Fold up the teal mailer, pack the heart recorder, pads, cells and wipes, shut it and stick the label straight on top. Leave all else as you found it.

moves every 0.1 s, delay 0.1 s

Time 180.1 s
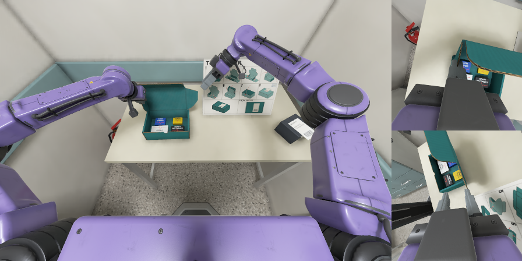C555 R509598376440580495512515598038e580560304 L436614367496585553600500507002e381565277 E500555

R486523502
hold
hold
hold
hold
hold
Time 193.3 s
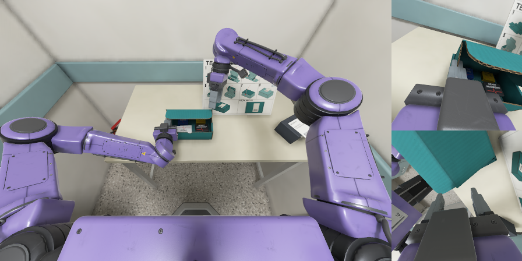C555 R519606353493592462535538586068e571558305 L467628352496523597600495505002e394578293 E500555

R452513497499474506500
R460519497499485503500 L500501500500500500517
R472522497
R483520496 L500502498498500501500
R492513497 L499504488490502502500
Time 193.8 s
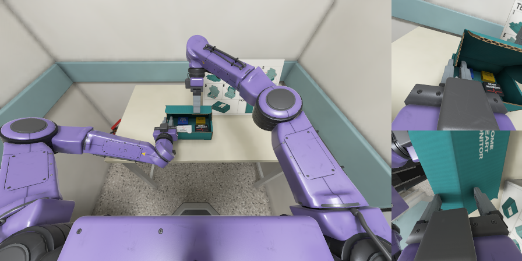C555 R501611351500591458500542591081e548565306 L467628352496523597600495505019e395578293 E500555

R496507498 L496506477481504504500
L487505475471503509500
L479502480466501515500
L472497488463500520500
L471494494464502523500
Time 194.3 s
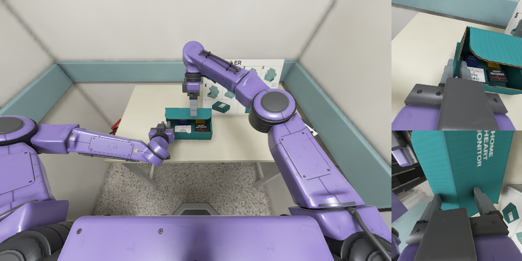C555 R498614351500591458500542591081e547566306 L464630345495548588600505502019e390570288 E500555

L474493499467512522500e490476483
L480493502471522520506e486487481
L483494504474530517500e482497479
L486495505477534515505
L487496505478536514500
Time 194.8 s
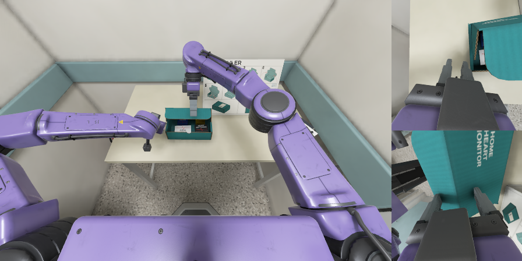C555 R498614351500591458500542591081e547566306 L454628344489579560592532475025e385561281 E500555

L487496505479537514505
L488496505479538513500
L491498507480539509506e502502503
L502504513482539501500e505508509
L513511520484539492516e507517514
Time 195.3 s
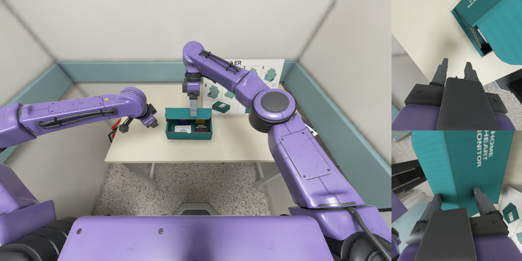C555 R498614351500591458501542591081e547566306 L449626346498593536559530425042e382561278 E500555

L523516525486538484500e512521520
L527517527487536480516e516527524
L526516525489532479500e520526526
Re500503501 L522513520492526482511
L514509513495516488500
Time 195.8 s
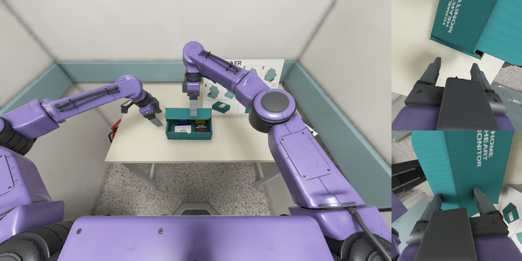C555 R498615351500591458500542591081e548566306 L456632356529595509514505401074e388569286 E500555

L507504506498508494500
hold
hold
hold
R499499498499500500500 L501507499501501500500
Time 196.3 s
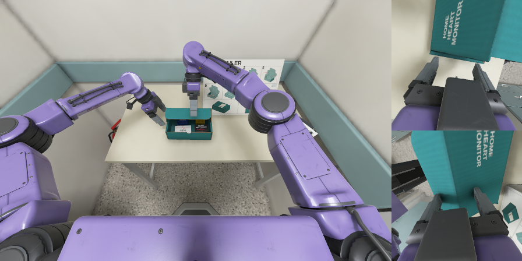C555 R498615351500591458501542591081e548567306 L460634359540592500500500400085e391573290 E500555

R498497497497500500497 L502514498
R498497498 L503518497500501501500
R499499500 L503517498500501501500
L504515499
L503514499
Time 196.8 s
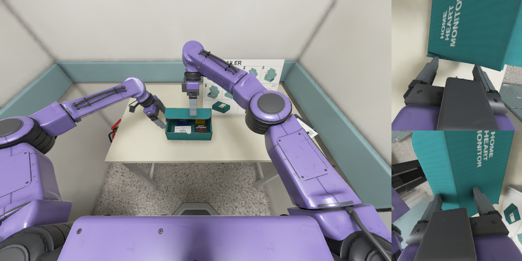C555 R498614350500590456501544590078e546567305 L461639358539592500499500400085e392575290 E500555

R500504501506500500500 L502511499
R500507503513500500490
R500509504519500500500
R501509504522500500495
R501509504522500500500
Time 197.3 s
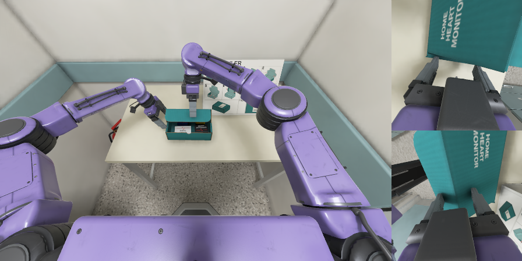C555 R498616351500595469501531595064e553565307 L461639359540592500499500400085e392575291 E500555

R501508504522500500494e535490498
R501508505522500500500e531495498
R501507506523500500493
R501507507523500500500
R501507508522500500492
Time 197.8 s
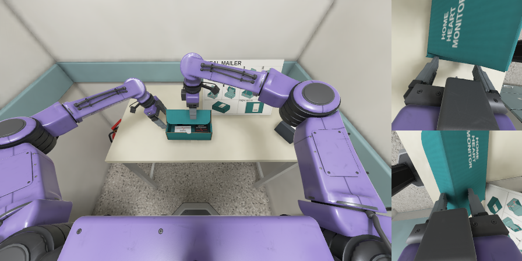C555 R498618352500600501501499600052e567561307 L461639359540592500499500400085e392575292 E500555

R501507508522500500500
R501507508522500500492
R501510503522500500500e513496497
R501514498521500499497e511497497
R501518494521500499500e509499498
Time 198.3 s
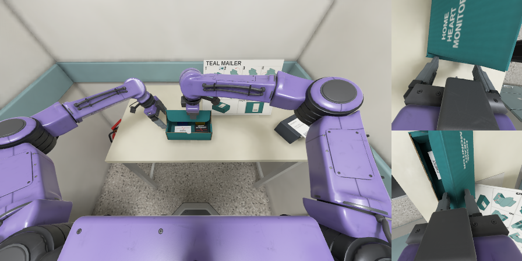C555 R498621354500595532501468595036e574557305 L461639359540592500499500400085e392575292 E500555

R501520493520500499500
R501521493520500500500
R501522494520500500500
R501522495520500499500
R501521496517500499500
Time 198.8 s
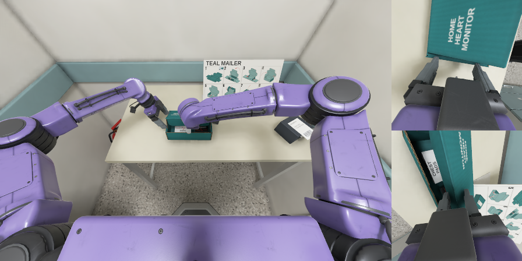C555 R498628350500581559501441581035e576557304 L461639359540592500499500400085e392575292 E500555

R501516497505500500500e496505502
R501510497491500500506e503506501
R501505496480500500500e507505500
R501502496476500500507e506505500
R501502494474500500500e503506501
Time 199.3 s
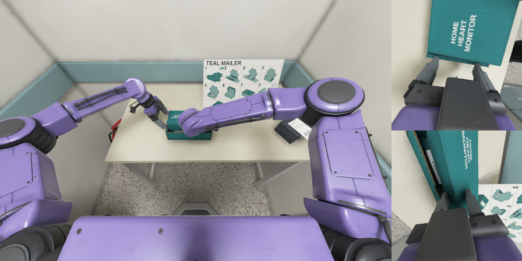C555 R498632347500582557501443582050e575558305 L461639359540592500499500400085e392575291 E500555

R500501494474500500508e501508502
R500502493474500500500
R500503492475500500507
R500508492479500500500
R500512493484500500500
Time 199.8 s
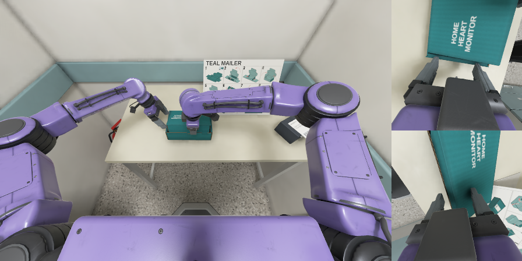C555 R498632344500597525501475597066e576560305 L461639359540592500499500400085e392575291 E500555

R500517495
R500520497
R500519499
R500517500499500500503
R500514500e499510502
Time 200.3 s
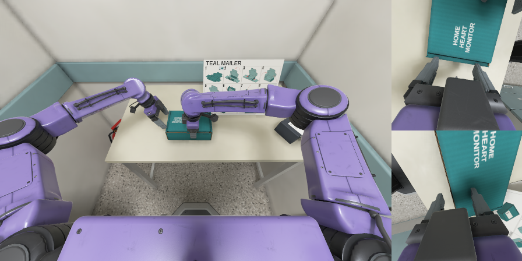C555 R498638342500599515501485599066e574564306 L461639359540592500499500400085e392575291 E500555

R500512501
hold
hold
hold
hold
hold
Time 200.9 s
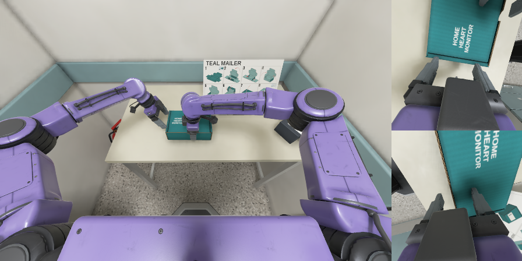C555 R498641342500599516501484599069e574566307 L461639359540592500499500400084e392575292 E500555

R501490502 L501497500
R503474501499500500500 L501482500500498502500
R517456500504498498500e517474491 L497468504498488503500
R534447495510496495467e532467484 L492458507497476505460
R556453491513495493500e549470477 L488463508495467506460
R572466489514495493500e562478469 L488473510494462507460
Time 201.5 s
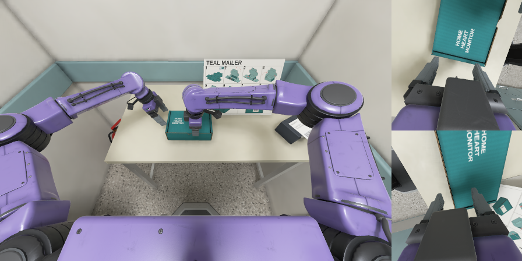C555 R502630341502598519499481598069e579559303 L461632359537593502510498400085e392570289 E500555

R583479489513496493500e571490462 L490482512493460506500
R586488489512496494500e574501455 L492488512492459505500
R588492488511497494500e575511447 L495491511491459504500
R588496487510497495500e572520439 L497493509491459503460
R588498487510497495500e568530430 L499495508491458502460e514487507
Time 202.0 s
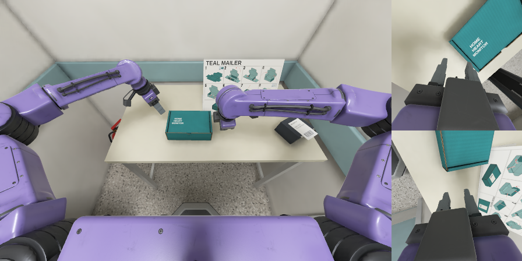C555 R534620337508592537490464593036e607555287 L456623364526596510561492422045e394561290 E500555

R588501487509497495500e561538421 L501497507491458501466e514488507
R588503488509497495500 L502498506491459500500e514489506
R587504488509497495500 L502499504491460499500e513489505
R587505488510497496500 L502499503492464498500
R588507489510497496500 L501500502493470498500
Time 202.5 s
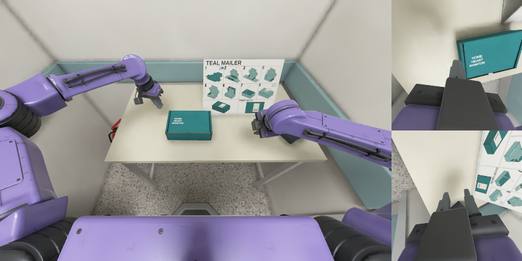C555 R570619332511586550483452586036e631570255 L456622367518598510594485471000e399556292 E500555

R588508490510497496500 L501501501496480499500
R588510491510497495500
R587511492511497495500 L500501500499496500500
R586513493512497495500
R585515496513496495500
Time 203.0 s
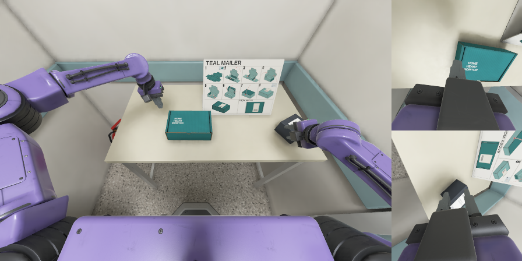C555 R605623328512577562477441578036e631590217 L457622367517598509599483499000e402553293 E500555

R580516500514496495500
R567517505515496495500 L500500500
R550516508515496495500
R530512508511497496500
hold
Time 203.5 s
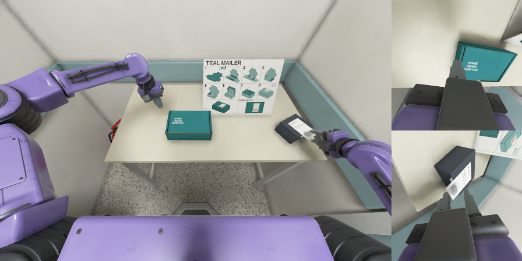C555 R636629328512563577469429563036e623599203 L457622367517598509599483500000e402553293 E500555

hold
hold
hold
hold
R504505504
R509511509
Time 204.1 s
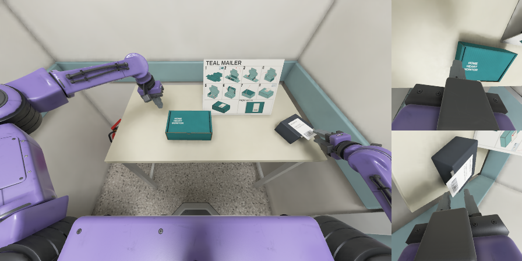C555 R640631330512559580466427559036e623600202 L457622367517598509599483499000e402553293 E500555

R510516515
R507516519
R504509517e507501517
R502501512e505500512
R501493506
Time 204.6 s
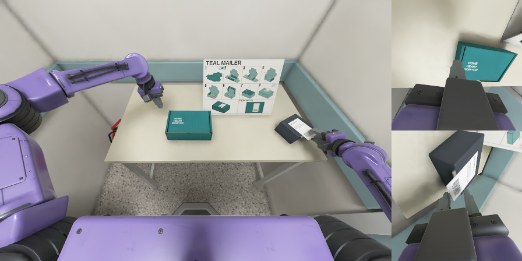C555 R642636335512559580466427559036e626599208 L457622367517598509599483499000e402553293 E500555

R500490502
R500491500
hold
hold
R500499500500500500464
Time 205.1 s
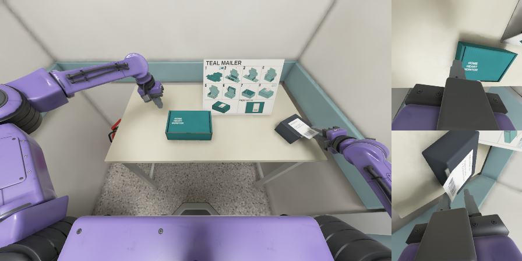C555 R643633337512559580467427559036e626599209 L457622367517598509599483499000e402553293 E500555

hold
R500500500
hold
hold
hold
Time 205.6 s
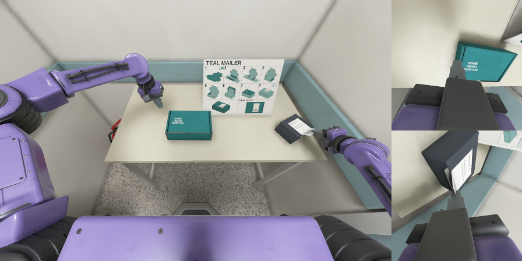C555 R643633337512559580467427559000e627599209 L457622367517598509599483499000e402553293 E500555

R500486500
R500472500
R500458499
R498452499500501500500
R493447499500503500500e503496505
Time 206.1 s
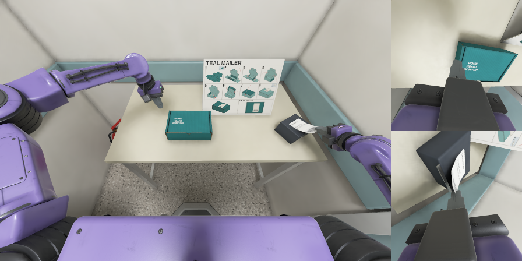C555 R643626337512559580467427559000e627598209 L457622367517598509599483499000e402553293 E500555

R484445501501506501500
R468444502503510502500
R452445504505513502500
R437453508506514502500
R428464511506514502500
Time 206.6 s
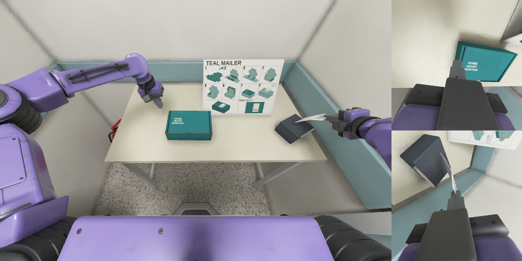C555 R634604337519557580474425560000e629595213 L457622367517598509599483499000e402553293 E500555

R422477514505513502500
R420487515505513502500
R418496515505511501500
R417503515504510501500
R417508514504509501500
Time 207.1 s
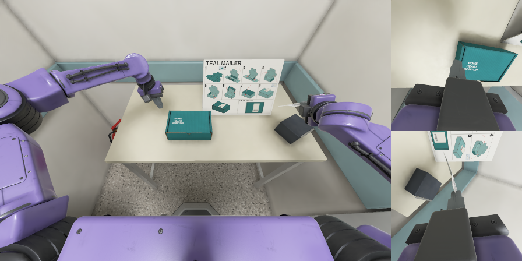C555 R603594343533552579486420559000e635581234 L457622367517598509599483499000e402553293 E500555

R417512514503508501500
R418515513503507501500
R417517512503507501500e440458593
R417518511503506501500e428467585
R416519509503505501500e419474575
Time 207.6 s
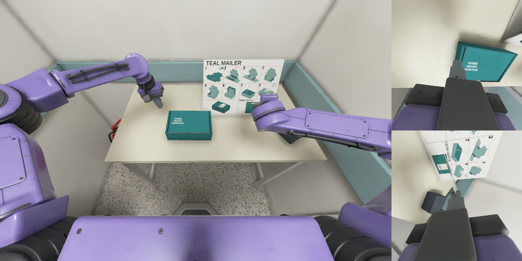C555 R569599348542549577493418556000e622560272 L457622367517598509599483499000e402553293 E500555

R416520508503504501500e413480563
R416521506502504500500e408487552
R416521505502504500500e406496542
R416521503502504500500e407502531
R417520502502503501500e410508521
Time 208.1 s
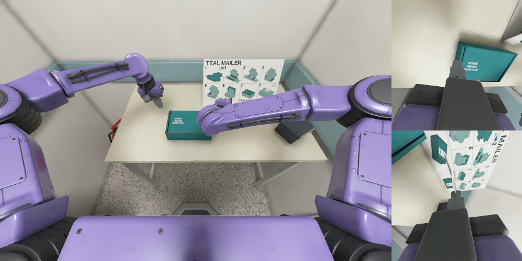C555 R535607352548546575498416554000e586552299 L457622367517598509599483499000e402553293 E500555

R420519500501502501500e415513512
R431517499501502501500e429515505
R444513498e444514500
R465508498e467511499
Re485505499
